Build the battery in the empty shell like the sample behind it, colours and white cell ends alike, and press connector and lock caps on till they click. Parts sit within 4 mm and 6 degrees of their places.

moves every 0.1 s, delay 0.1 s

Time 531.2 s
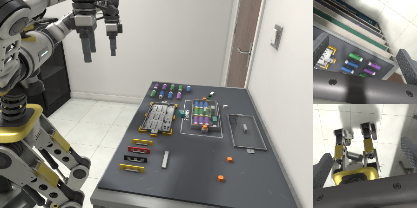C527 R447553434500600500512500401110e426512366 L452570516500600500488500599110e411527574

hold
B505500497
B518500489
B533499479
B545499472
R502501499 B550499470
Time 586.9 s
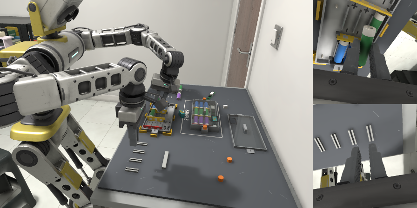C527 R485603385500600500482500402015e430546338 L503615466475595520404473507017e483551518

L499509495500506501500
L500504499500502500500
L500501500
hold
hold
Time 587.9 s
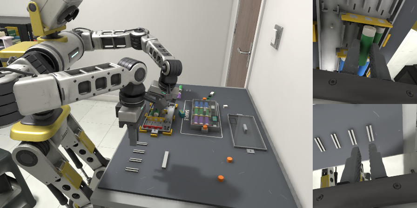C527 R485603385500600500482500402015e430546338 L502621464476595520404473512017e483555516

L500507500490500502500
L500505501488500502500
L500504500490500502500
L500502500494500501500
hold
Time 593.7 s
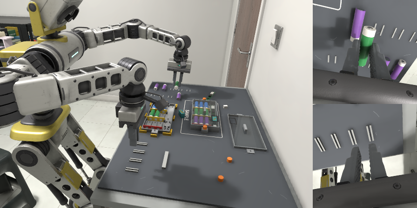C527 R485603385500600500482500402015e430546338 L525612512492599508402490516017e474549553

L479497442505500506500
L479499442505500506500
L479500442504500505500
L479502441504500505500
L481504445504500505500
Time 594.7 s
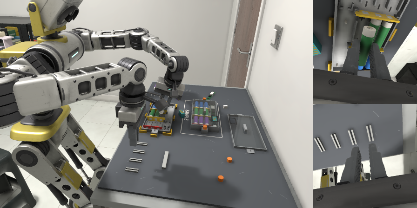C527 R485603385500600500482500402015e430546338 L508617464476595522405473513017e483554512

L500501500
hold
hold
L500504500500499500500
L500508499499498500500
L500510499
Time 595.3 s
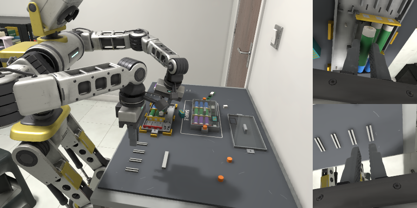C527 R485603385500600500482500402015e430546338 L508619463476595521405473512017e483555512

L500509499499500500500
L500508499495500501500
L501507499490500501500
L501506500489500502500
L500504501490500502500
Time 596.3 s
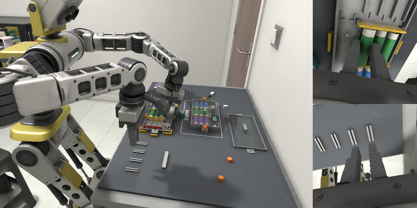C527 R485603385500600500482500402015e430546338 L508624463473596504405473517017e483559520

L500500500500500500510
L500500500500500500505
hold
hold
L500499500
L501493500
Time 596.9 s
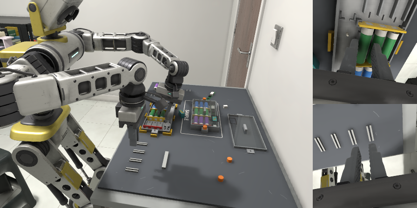C527 R485603385500600500482500402015e430546338 L508624463473596504405473517022e483559520

L502486501
L506477505500500499500
L510472512500500498500
L514477528499500496500e497481524
L519486543499500494510e494484537
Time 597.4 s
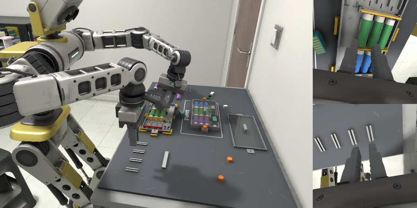C527 R485603385500600501482501402015e430546338 L512612470476597504404476517022e482552525

L523492553499501492500e492490542
L524495556499501491500e489495544
L524498557499500491500
L524500556498500491500
L522505551499501492500
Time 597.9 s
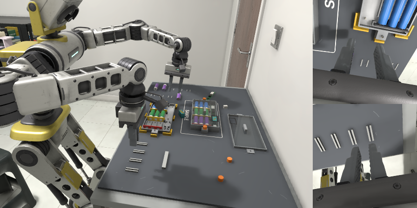C527 R485603385500600500482501402015e430546338 L525610500493600501402493518032e476550548

L518509542500501493500
L511512526500500496500
L505512512
L502508504500500499500
hold
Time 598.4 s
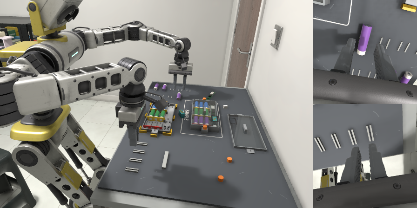C527 R485603385500600500482500402015e430546338 L531615513500600500402500519032e473553555

hold
hold
L500505502
L500511504500499500500
L500518506
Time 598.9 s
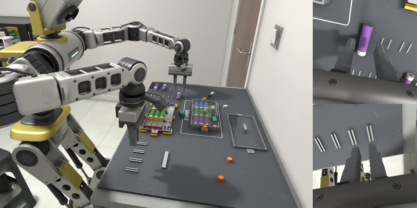C527 R485603385500600500482500402015e430546338 L531618514500600500402500518032e473554556

L500522506
L500520503
L500515501
L500507500
L500502500
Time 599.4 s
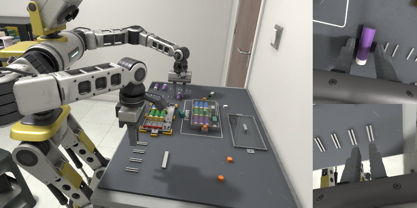C527 R485603385500600500482500402015e430546338 L531626515500600500402500518032e473558556

hold
hold
L500500500500500500482
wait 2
L500500500500500500495
L500497500
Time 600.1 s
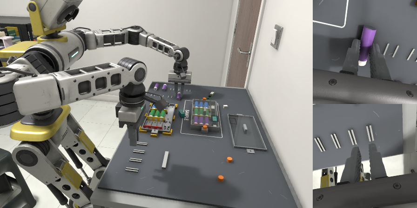C527 R485603385500600500482500402015e430546338 L531626515500600500402500518017e473558556

L500491500
L499482498500498500500
L498475496500494500500
L495475490501487500500
L491482483501478499500e501486496
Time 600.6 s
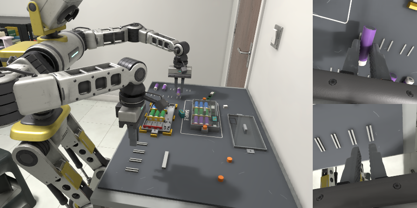C527 R485603385500600500482500402015e430546338 L530617513500600501400500508017e473553556

L487489476502468499500
L484494471503459499500
L482495467503454499500
L481495466503452500500
L480496466503452501500
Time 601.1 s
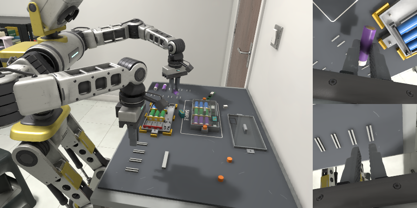C527 R485603385500600500482500402015e430546338 L521613497499600506423503437017e476548549

L480497465503452501500
L480497465503452501500e507492476
L480498465502452502500e506493477
L480499465502452502500
L480500464502452503500
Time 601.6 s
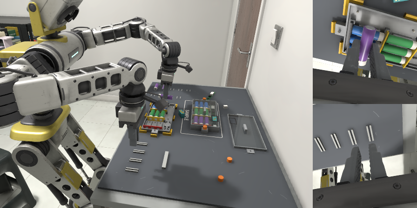C527 R485603385500600500482500402015e430546338 L509611478490599507502507400017e480545536

L480500463501451503500
L480501463500451503500
L480501464500452503500
L481501464499453503500
L483504466499456503500
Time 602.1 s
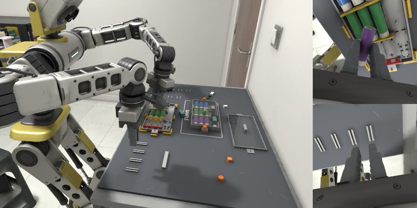C527 R485603385500600500482500402015e430546338 L499612457483598494580510440017e481544527

L486508471499462503500
L490510479499473502500
L495511489499485501500
L498509496499493500500
L499505499
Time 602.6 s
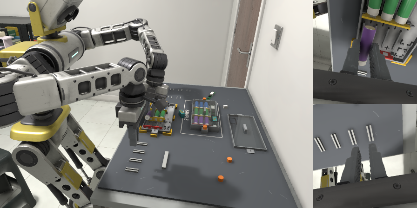C527 R485603385500600500482500402015e430546338 L494617448485598485597512480017e482545523

hold
hold
hold
L500504501
L500508501
L501510502
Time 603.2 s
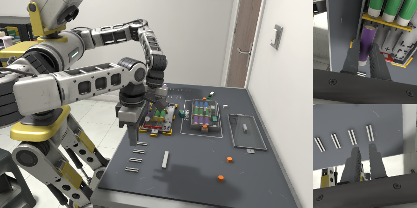C527 R485603385500600500482500402015e430546338 L494619448485598485597512480017e482546523

L501509503
L501508502505500499500
L500507500510500498500
L500506499511500498500
L500505499510500498500
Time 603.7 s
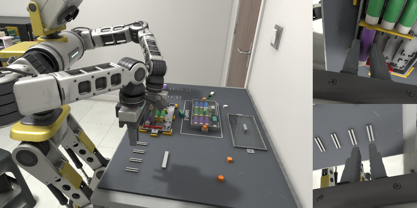C527 R485603385500600500482500402015e430546338 L494623448486599495597512481017e482547516

hold
L500501500502500499500
hold
hold
L500499500500500501510
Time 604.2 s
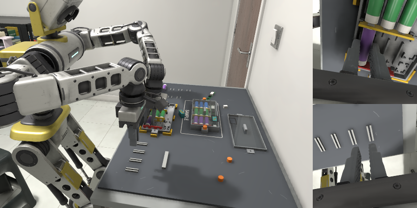C527 R485603385500600500482500402015e430546338 L494624448488599502598512482017e482546513

L500499500500500501505
L500500500
hold
L500499500
L500493500
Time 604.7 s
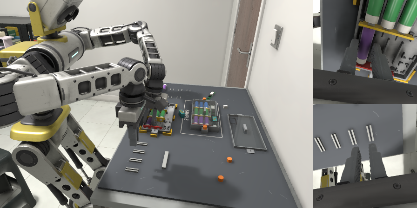C527 R485603385500600500482500402015e430546338 L494624448488599502598513482022e482546513

L501486501
L503477507
L505471516500500499500
L507477533e495480532
L510487549500500498510
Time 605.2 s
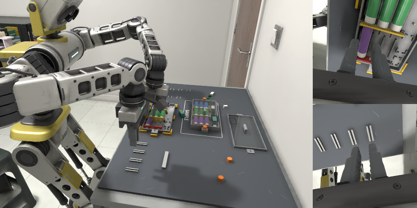C527 R485603385500600501482501402015e430546338 L495613453489599502598512482022e480539521

L512492558500500498500
L512493562500500498500
L512494563500500498500
L512495563500500498500
L512498563500500498500
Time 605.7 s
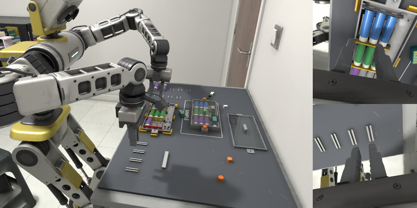C527 R485603385500600501482501402015e430546338 L502609486493600501598507482032e472536550

L513499563500500498500
L513500563501500498500
L512501563501500498500
L513502563500500498500
L512503562500500498500e476507525
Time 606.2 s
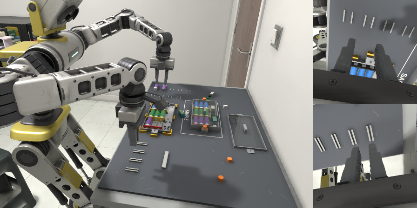C527 R485603385500600501482501402015e430546338 L509609521497600500598503482032e458540571

L511507556500500498500e480506519
L509510546500500498500
L506513530501500499500
L503513514501500499500
L502507504
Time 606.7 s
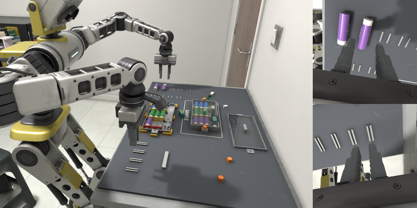C527 R485603386500600500482500402015e430546338 L514614546499600500598501482032e451544578

L500502501
hold
hold
L500505497
L499511495
L498519494
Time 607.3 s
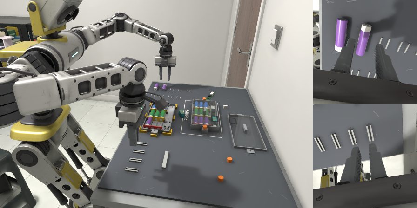C527 R485603385500600500482500402015e430546338 L514617546500600501598500482032e452545578

L498523494
L499520497
L499514499
L500507500
hold
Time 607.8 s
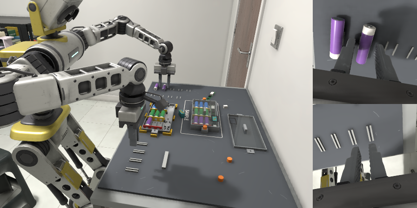C527 R485603385500600500482500402015e430546338 L513626544500600501598500482032e454548577

hold
hold
L500500500499500500482
hold
L500500500500500500500
L500500500500500500495
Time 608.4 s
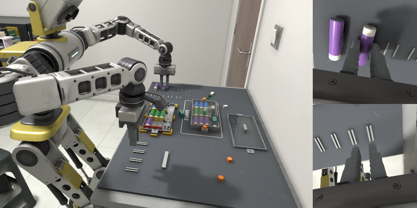C527 R485603385500600500482500402015e430546338 L513626544500600500598500482017e454548577

L500497500
L500491500
L499483498500502500500
L499475495500505500500
L499475486499512499500
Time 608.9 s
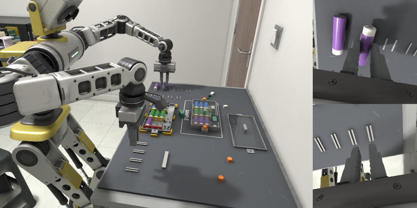C527 R485603385500600500482500402015e430546338 L513619543500600500598500478017e452546578

L497482474498523499500
L496489462497533498500e509492491
L495493453496540498500
L494494449495545499500
L493495448495547500500
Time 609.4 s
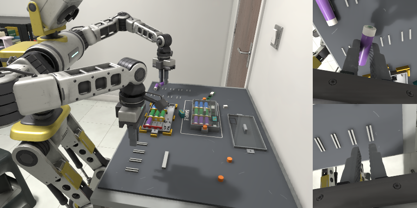C527 R485603385500600500482500402015e430546338 L511613521501600493565494424017e458543573

L492496448495547500500
L492496448494547501500
L492497449495547503500e525502469
L491498449496547503500e526501463
L491498449496547503500
